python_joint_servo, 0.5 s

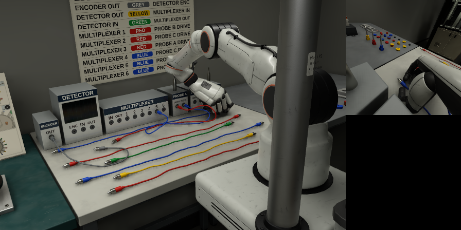R joints 9 70 45 -72 105 128, 728 -284 -2, 19 -36 -91, -88 -48 0, 12, tips 25 43 154, 25 91 156, 9 62 105, -14 57 94, -30 55 85. Torso joints 542. Base. Camera -376 525 482, 83 -44 -34, -48 -88 -4
arm.servo_j([0.152, 1.220, 0.788, -1.254, 1.839, 2.228])
arm.gripper.move(0.012)
arm.move_thumb(0.025, 0.043, 0.154)
arm.move_index(0.025, 0.091, 0.156)
arm.move_middle(0.009, 0.062, 0.105)
arm.move_ring(-0.014, 0.057, 0.094)
arm.move_little(-0.030, 0.055, 0.085)
torso.move(0.542)
base.move(0.000, 0.000, 0.000)

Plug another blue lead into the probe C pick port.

arm.servo_j([0.152, 1.223, 0.789, -1.254, 1.836, 2.229])
arm.gripper.move(0.003)
arm.move_thumb(0.024, 0.049, 0.155)
arm.move_index(0.025, 0.082, 0.157)
arm.move_ring(-0.014, 0.057, 0.093)
